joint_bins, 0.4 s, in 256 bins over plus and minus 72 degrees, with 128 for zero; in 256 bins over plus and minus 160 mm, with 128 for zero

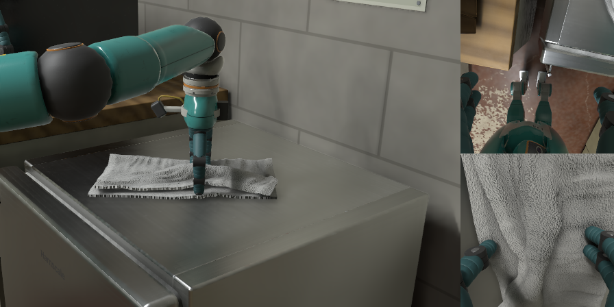R joints 117 70 -80 63 -80 91 155, 640 -359 870, 1 1 -100, 72 70 1, 100, tips 0 -56 145, 12 61 146, -12 61 146. L joints 151 42 -79 86 -58 99 -10, 438 -27 1057, 0 0 -100, 0 -100 0, 126, tips 0 75 145, 12 -74 147, -12 -74 147. Torso joints 338. Camera -43 -1039 1256, 70 63 -34, 68 -74 3

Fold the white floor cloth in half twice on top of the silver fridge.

128 128 128 128 128 128 128 134 128 146 128 128 112 130 128 112 130 128 128 128 128 128 128 128 255 128 128 128 128 128 128 128 128 128 128
